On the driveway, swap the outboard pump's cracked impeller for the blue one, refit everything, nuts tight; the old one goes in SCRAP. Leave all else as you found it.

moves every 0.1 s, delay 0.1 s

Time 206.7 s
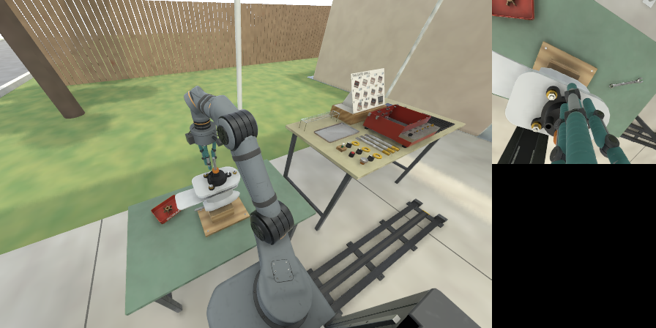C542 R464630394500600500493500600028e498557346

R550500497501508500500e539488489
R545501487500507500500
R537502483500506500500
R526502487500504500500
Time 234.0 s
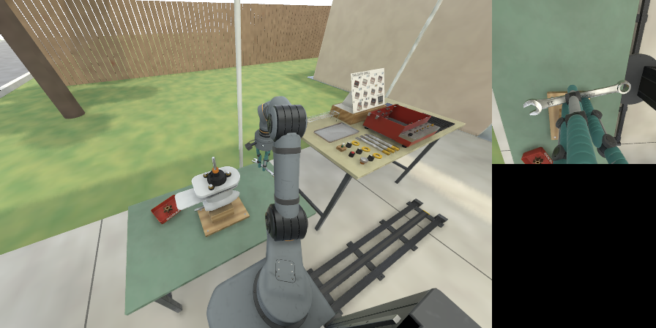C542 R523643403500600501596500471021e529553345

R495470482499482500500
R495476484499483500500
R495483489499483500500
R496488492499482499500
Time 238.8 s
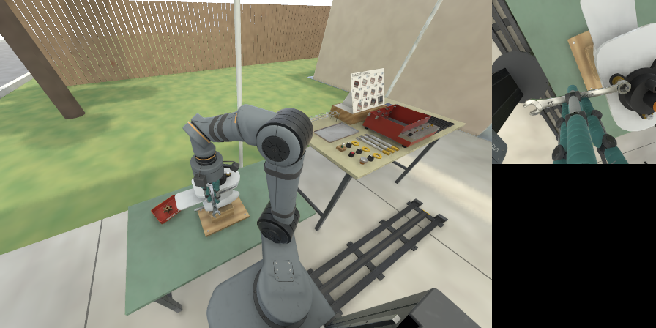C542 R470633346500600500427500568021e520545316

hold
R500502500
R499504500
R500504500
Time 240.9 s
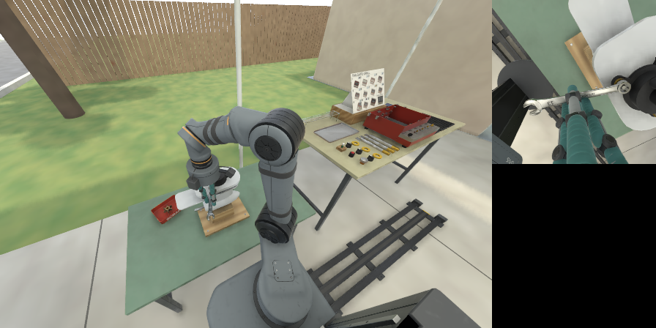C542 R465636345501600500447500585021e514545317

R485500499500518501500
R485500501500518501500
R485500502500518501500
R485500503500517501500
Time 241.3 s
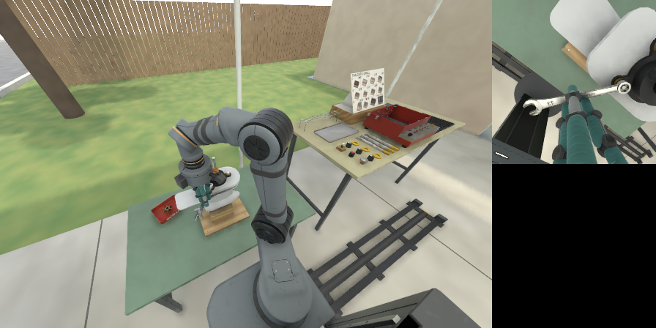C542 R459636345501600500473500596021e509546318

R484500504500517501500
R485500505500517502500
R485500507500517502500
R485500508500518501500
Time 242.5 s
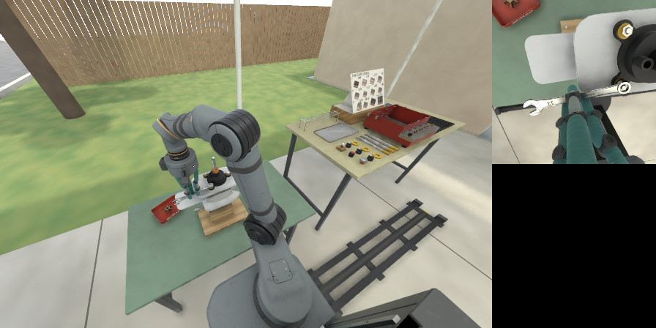C542 R446636354501600498551501586021e493549326

R494500522502518501500
R496500523502518501500
R497500524502519501500
R499501525502519501500
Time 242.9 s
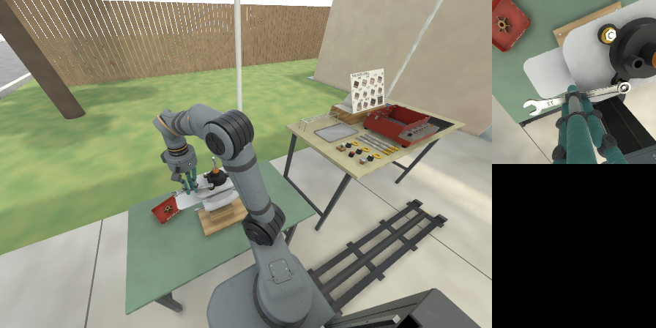C542 R444636360501600498573501568021e491551329

R501501526502518500500
R503501527502518500500
R506501528503519500500
R508501529503519500500
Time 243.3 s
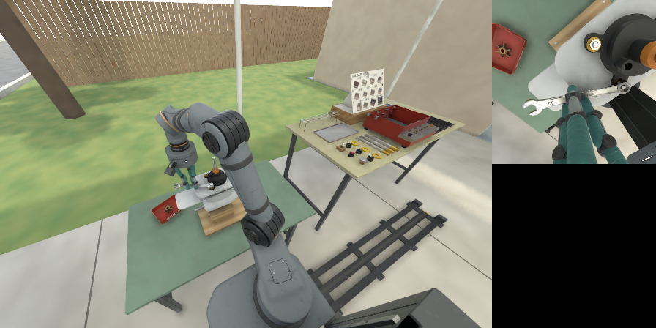C542 R444636366500600497591501542021e489552332

R510501528503517500500
R510501524503511500500
hold
hold
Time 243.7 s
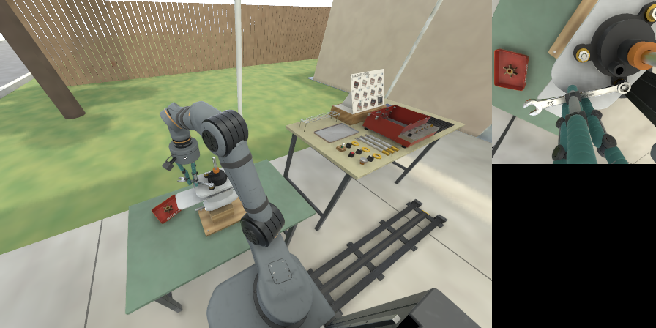C542 R444636370499600497597502526021e489552334

hold
R506502511503498498500
R504502506503497498500
R502501501502495499500
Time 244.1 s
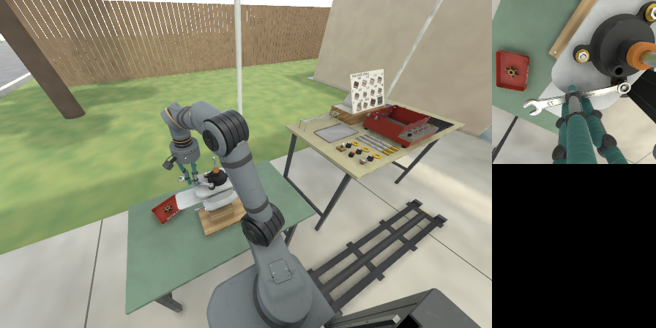C542 R444636369499600498596501527021e489552333

R500501497502494499500
R500501497
hold
hold
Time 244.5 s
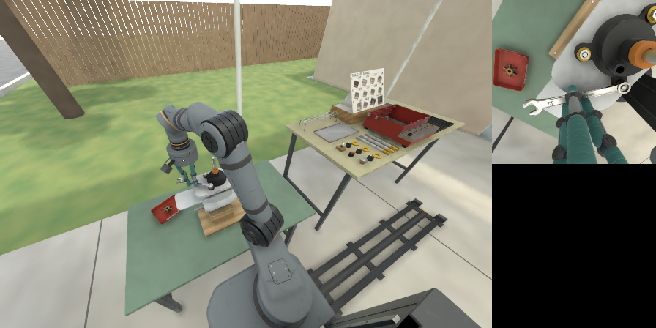C542 R444636367500600500595500531021e489552331

hold
hold
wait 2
R499499500
hold
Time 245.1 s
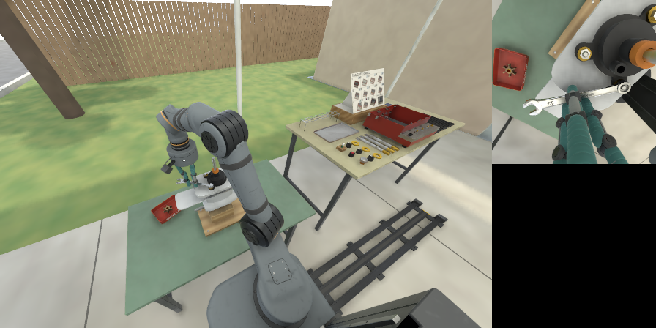C542 R444636367500600500595500532021e489552331

hold
hold
R500495499
R500490499500499500500
R500489497500497500500
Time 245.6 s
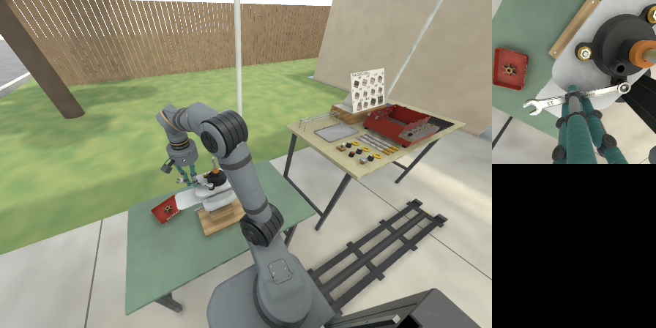C542 R444635367500600500595500532021e489552330

R500491495500493500500
R499494492500488500500
R499498490500484500500
R501500488500483500500
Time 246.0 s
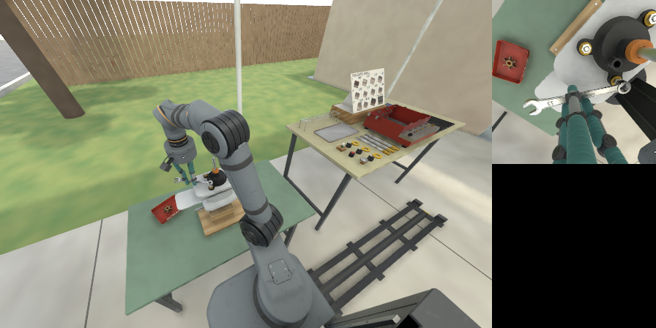C542 R443631365500600500589500545021e490551328

R502500488500483500500
R502499488499483500500
R503500488499482499500
R503500488500482499500
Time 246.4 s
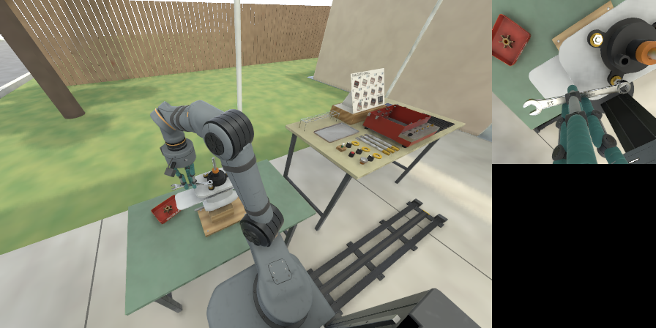C542 R444631359500600500574500567021e492549326

R504500488500483500500
R505500489500483500500
R506500490500483500500
R507500490499483500500
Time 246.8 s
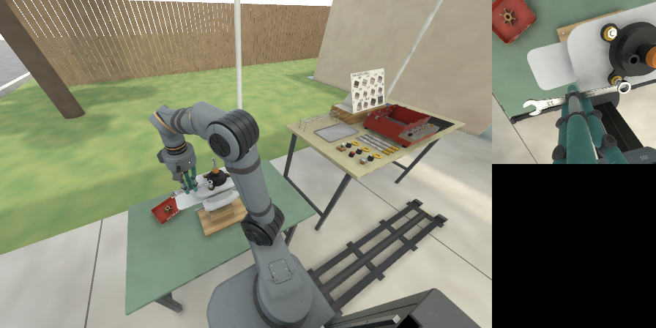C542 R446631354500600500551500586021e496548323

R507500490499483500500
R508501491500482500500
R508502492500483499500
R507504494500488499500
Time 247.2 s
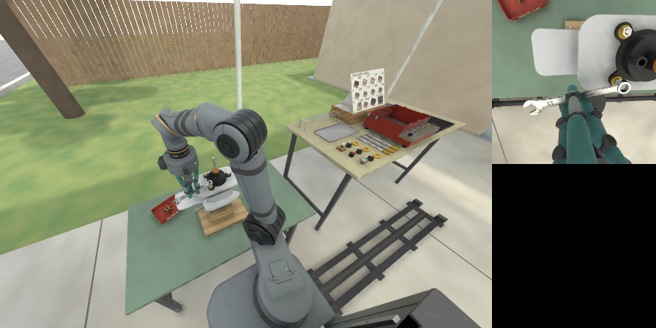C542 R449632350500600500529500596021e500547321

R504506496500493500500
R501504498
hold
hold
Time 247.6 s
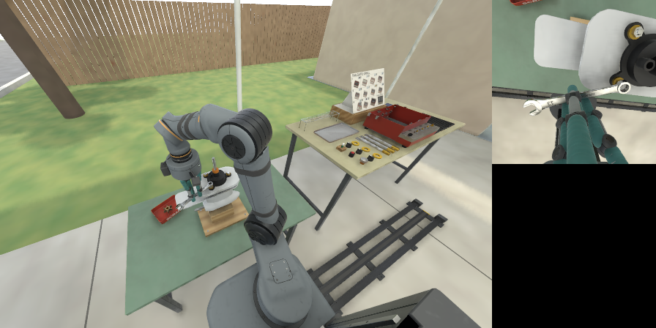C542 R451634349500600500520500598021e501547320

R500502500500500500500
R500504500
hold
R500502499
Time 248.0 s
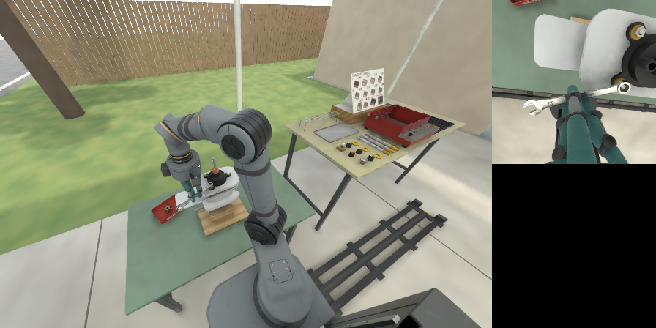C542 R451635349500600500520500598021e501547320

R501501499
R502501500
R501501502
hold
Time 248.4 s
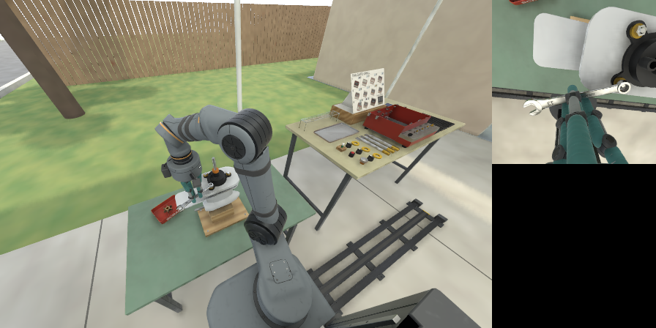C542 R451635349500600500520500598021e501547320

R498501501
hold
R499501499
R500502499
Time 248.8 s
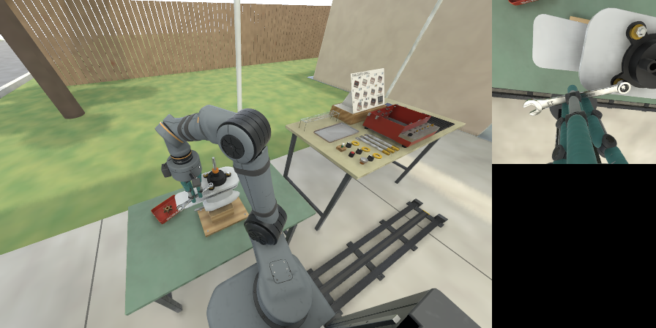C542 R451636349500600500520500598021e500547321

hold
hold
hold
R493500507500504500500
R487500513500508500500
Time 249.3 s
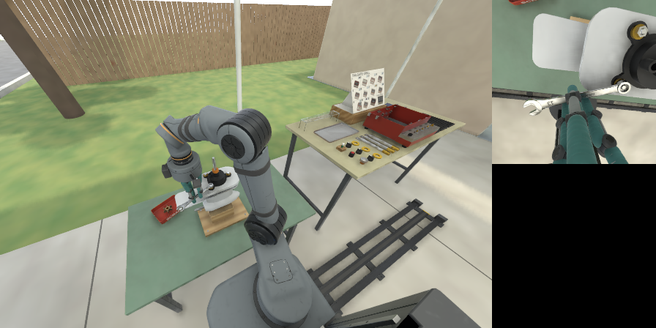C542 R451636349500600500521500598021e499547321

R486500515501509501500
R486500516502509503500
R487500517502509503500
R488501518503509502500
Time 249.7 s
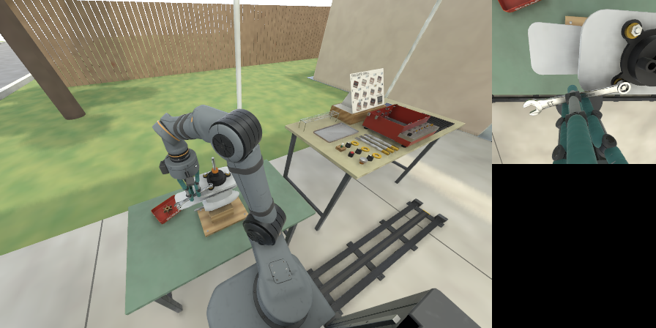C542 R448636352502600497537502593021e494549325

R489501518503509502500
R490501519503508502500
R490501520503508502500
R491501521503509502500e498504507
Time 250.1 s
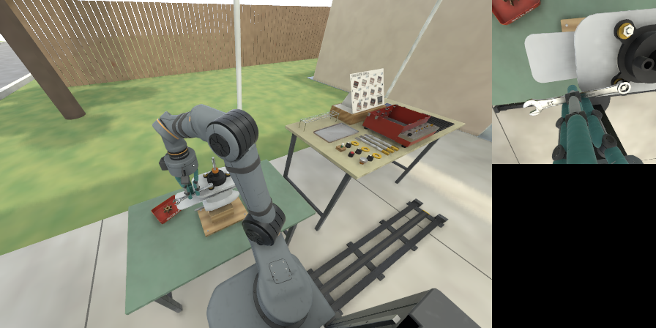C542 R446636354502600497547502588021e493549326

R492501522503508502500
R493501522503508502500
R493501523504508502500
R494501523504507501500
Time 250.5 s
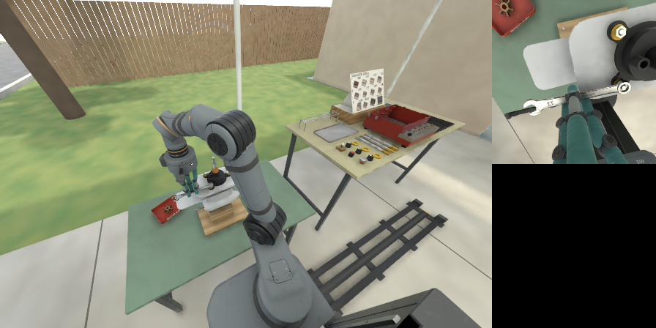C542 R445636357501600497558502582021e492550328

R495501524504507501500
R496501524504507501500
R497501525504507501500
R497501525504507501500
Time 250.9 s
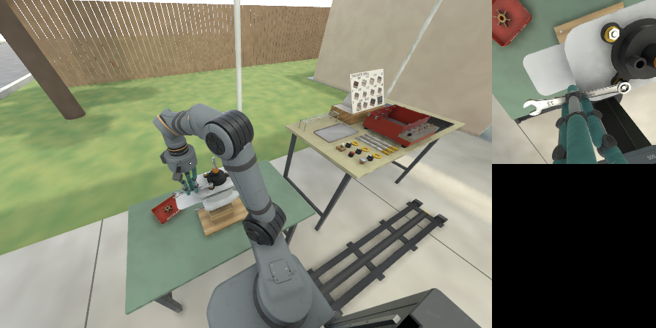C542 R445636359501600497566502575021e491551330

R498501526504507501500
R499501526504506501500
R500501526504506501500
R500501527504506501500
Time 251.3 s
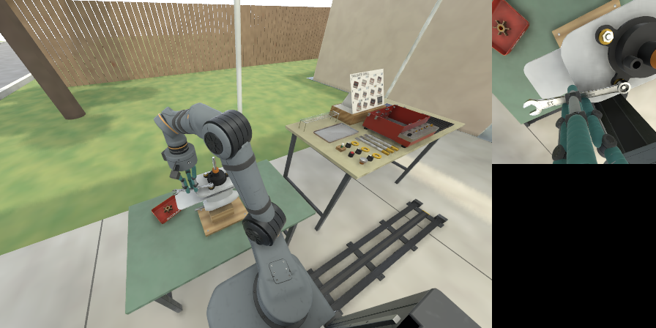C542 R444636361501600496573502568021e490551331

R501501527505506501500
R502501527505506500500
R503501528505507500500
R503501529505507500500
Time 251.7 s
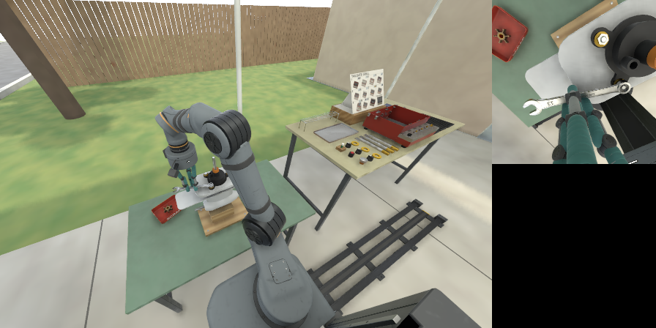C542 R444636363500600496580503560021e490552332

R504501529505506500500
R505501529505506500500
R506501530505507500500
R506501530505507499500
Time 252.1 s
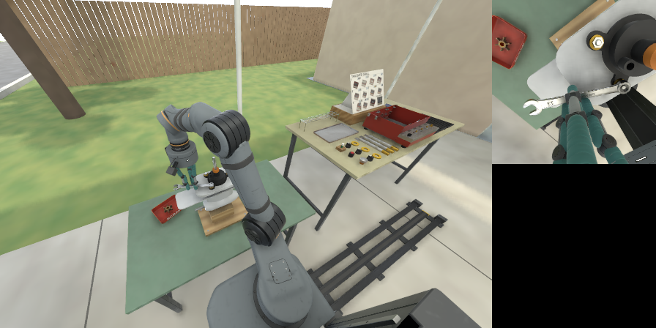C542 R444635364499600495584503554021e490552333

R507502530505506499500
R508502531506506499500
R509502531506507499500
R510502532505507499500
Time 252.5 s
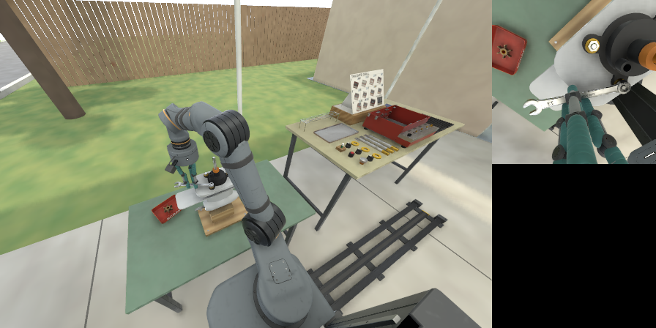C542 R444635366499600495589503546021e490552334

R510502532505507499500
R511502532506506498500
R512502532506507498500
R501502505499500500500
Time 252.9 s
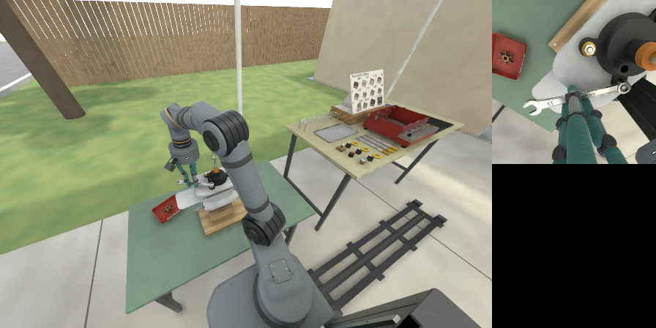C542 R444635368499600495591504540021e489553335

hold
hold
hold
hold
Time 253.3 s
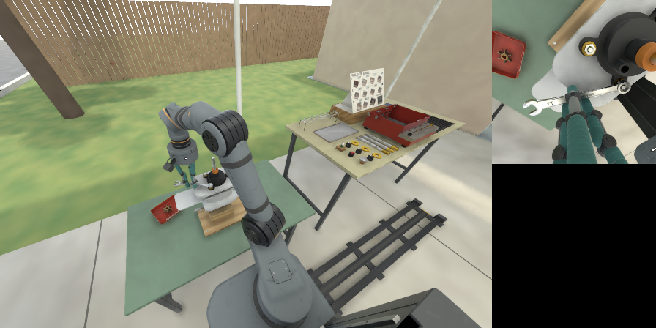C542 R443635366498600493591504541021e489553334

R508502520505503499500
R513502531508506499500
R513501534508506499500
R513502533
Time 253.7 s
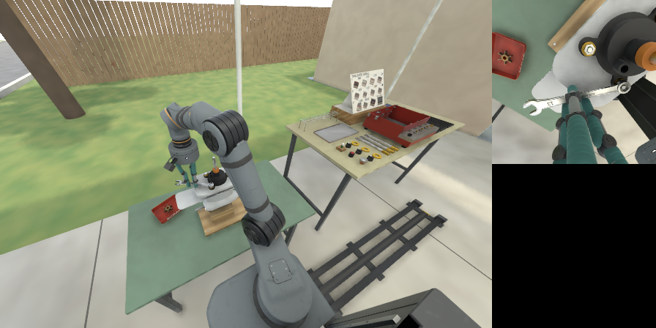C542 R444635368498600494592504540021e490553336

hold
hold
R511502528508503498500
R510502523508501498500
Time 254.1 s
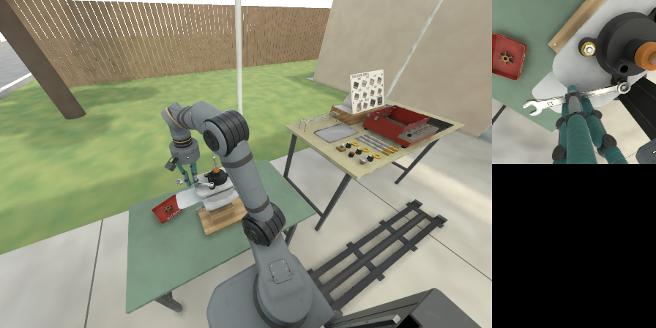C542 R444635367498600495592503540021e490553335

R507502514507497498500
R504502504507493499500
R503502499505492499500
R502502497503492499500
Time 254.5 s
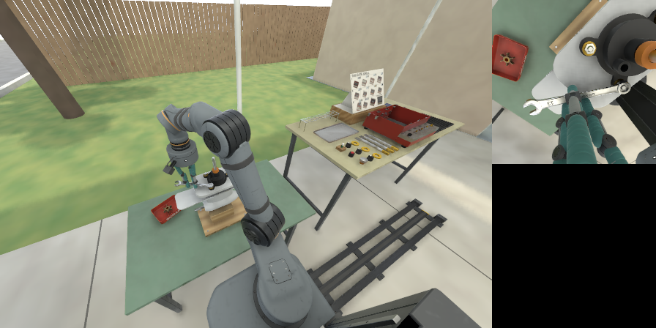C542 R444636365499600500589501545021e490551330

R502501499
hold
hold
R501495501
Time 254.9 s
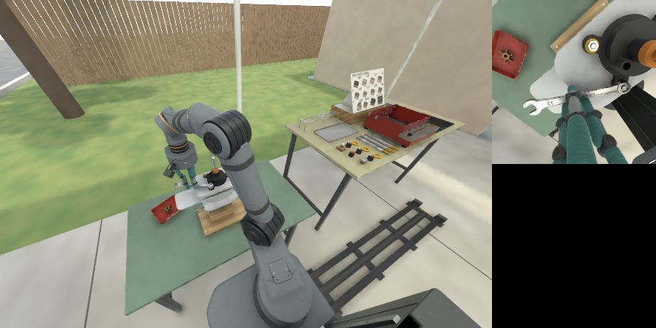C542 R444636364499600501587500548021e490551329

R501490501500499499500
R498488498500497500500
R493490494499494500500
R487494490500489499500
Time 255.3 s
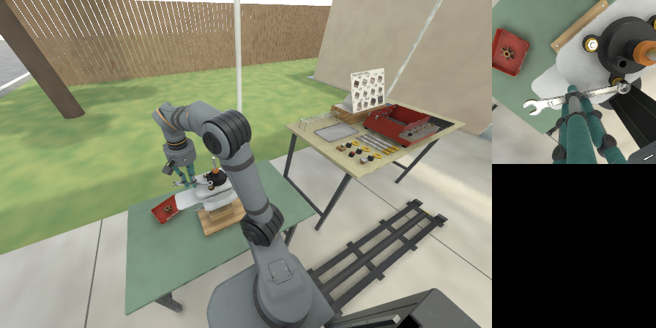C542 R441631362500600500584500554021e490551328

R483498488500484499500
R484500492500482500500
R489500498500482501500
R493500502500482501500
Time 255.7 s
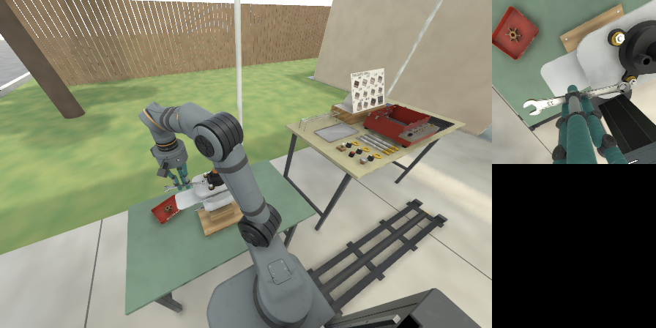C542 R436631360500600500566500575021e485552327

R495500504500482500500
R496500506500483500500
R499500508500483500500
R504500509500482500500
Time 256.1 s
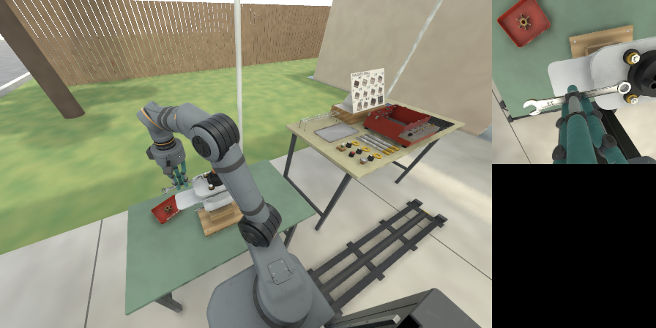C542 R434631362500600500547500588021e484553329

R508500508500482500500
R513501508501483500500
R517502508501484500500
R515504506500488500500
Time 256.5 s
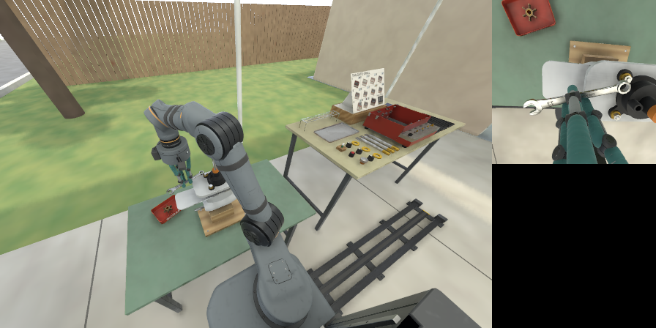C542 R440632366500600501522500598021e488553331

R510505503500493499500
R504504501
hold
hold
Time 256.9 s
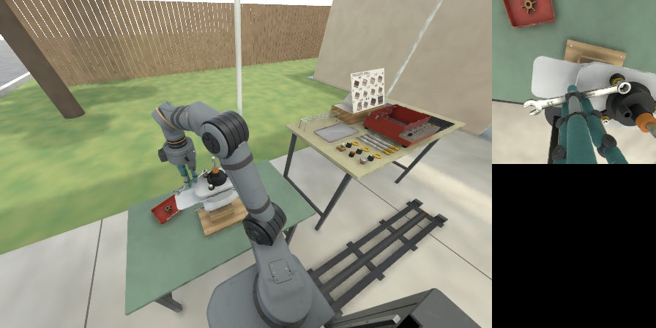C542 R442633367501600501515499599021e489552331

hold
R500502500499500501500
R500504500
R501504500
R501502499
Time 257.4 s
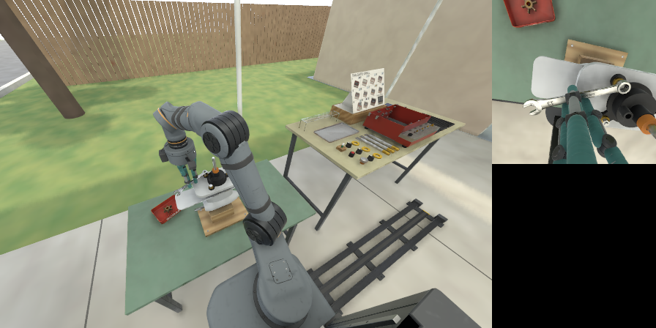C542 R442635367500600500515500599021e489553331

R501501499
R501501500
R500501501
R499501502
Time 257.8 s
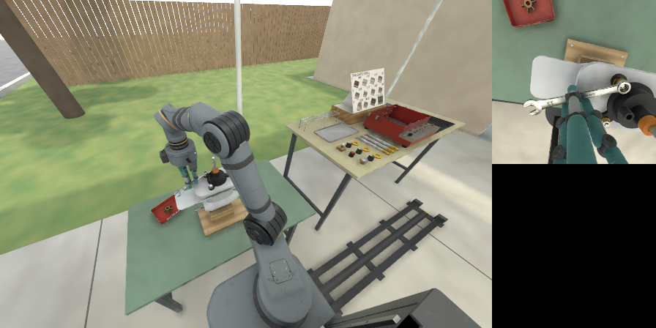C542 R443635367500600500516500599021e490552331

R499501501
R499501500
R500501500
R500502500
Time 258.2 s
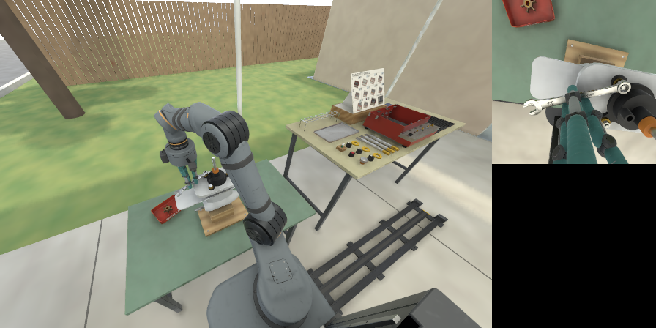C542 R442635367500600500516500599021e489553332

hold
hold
hold
R496500503500507500500
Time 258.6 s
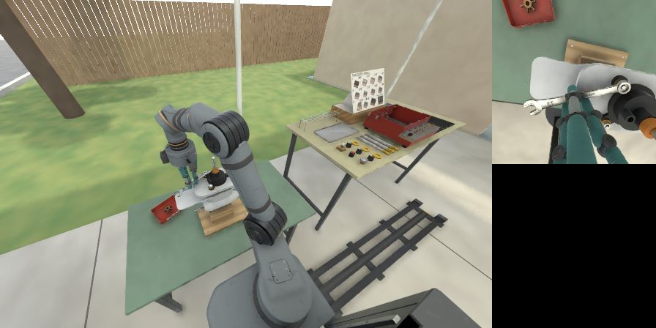C542 R442636367500600500517500599021e489553332

R492499507500516500500
R490500509500519500500
R491499511500519501500
R491499512500519502500
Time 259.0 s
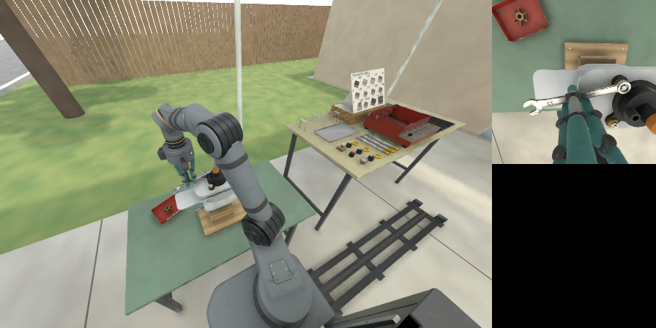C542 R439636370501600499540501592021e484555334

R492500513501519501500
R493500514502519501500
R494500515502519501500
R496500516501519501500
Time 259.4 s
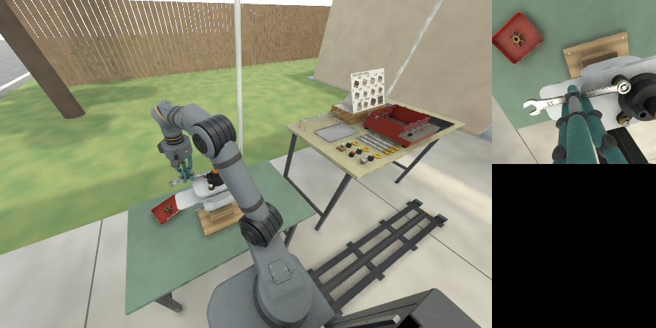C542 R435636376500600498567501574021e480558338

R497500518501519501500
R498500519502520501500
R500500520503520500500
R501500520503519500500
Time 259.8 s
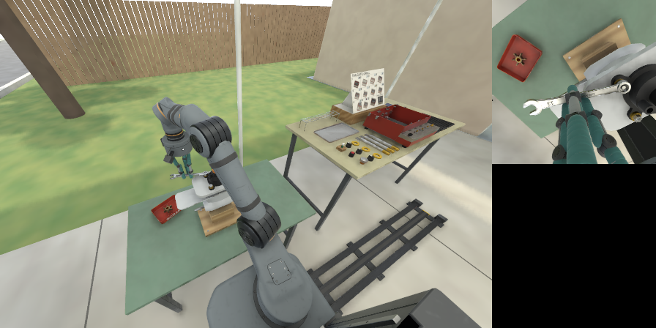C542 R434636381499600497584502555021e477561342

R503500521503519500500
R505501522503520500500
R507501523503520499500
R509501523503520499500
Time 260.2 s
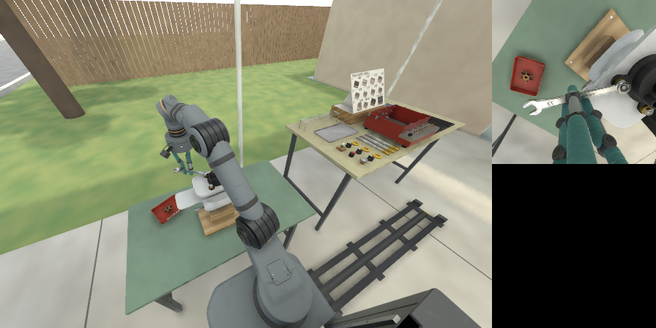C542 R435636388498600497597502525021e476564346

R511501523503520499500
R513501523503520498500
R516501524503520498500
R518501523502520498500
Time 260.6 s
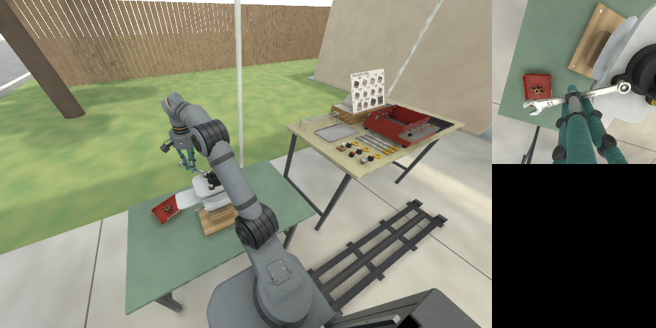C542 R437636393497600497600503500021e477566350

R520501523502520498500
R522501523502520497500
R524501522502520497500
R526501521502520497500
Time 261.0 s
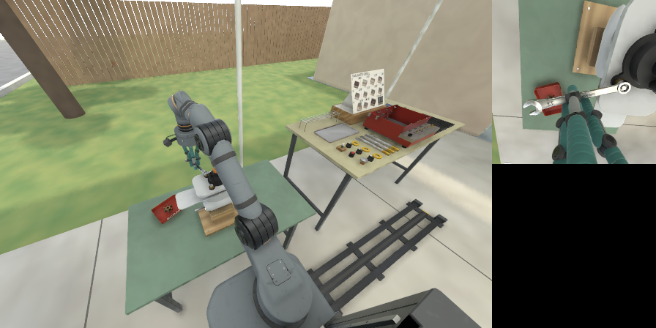C542 R440635397496600498596503472021e479567352

R528501520502520497500
R530501519501520496500
R531501518501519496500
R528501515501513496500
